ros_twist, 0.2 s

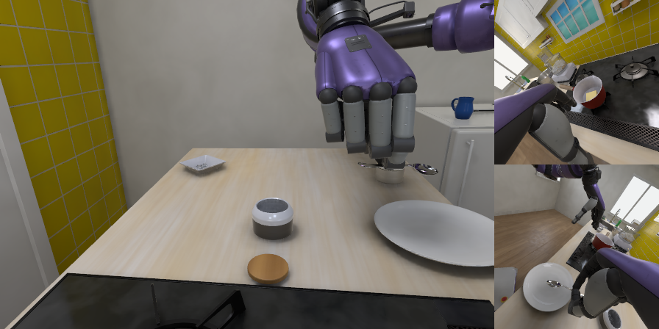R 525 -408 114, -11 11 -99, 67 74 1, 0, tips 29 70 196, 32 92 199, 11 76 121, -18 72 108, -38 70 97. L 760 -10 174, 0 0 -100, -100 0 0, 168, tips 26 19 216, 37 -182 218, 7 -183 219, -22 -184 213, -49 -181 180. Camera 1002 -155 301, -56 -76 -34, -80 60 -4

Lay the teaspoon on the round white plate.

right_twist: {linear: {x: -0.049, y: 0.189, z: -0.055}, angular: {x: 0.17, y: 0.23, z: -0.01}}
right_gripper: {position: 0.000}
right_thumb: {thumb_x: 0.000, thumb_y: 0.000, thumb_z: 0.000}
right_index: {index_x: 0.000, index_y: 0.000, index_z: 0.000}
right_middle: {middle_x: 0.000, middle_y: 0.000, middle_z: 0.000}
right_ring: {ring_x: 0.000, ring_y: 0.000, ring_z: 0.000}
right_little: {little_x: 0.000, little_y: 0.000, little_z: 0.000}
left_twist: {linear: {x: 0.000, y: 0.000, z: 0.000}, angular: {x: 0.00, y: 0.00, z: 0.00}}
left_gripper: {position: 0.168}
left_thumb: {thumb_x: 0.000, thumb_y: 0.000, thumb_z: 0.000}
left_index: {index_x: 0.000, index_y: 0.000, index_z: 0.000}
left_middle: {middle_x: 0.000, middle_y: 0.000, middle_z: 0.000}
left_ring: {ring_x: 0.000, ring_y: 0.000, ring_z: 0.000}
left_little: {little_x: 0.000, little_y: 0.000, little_z: 0.000}
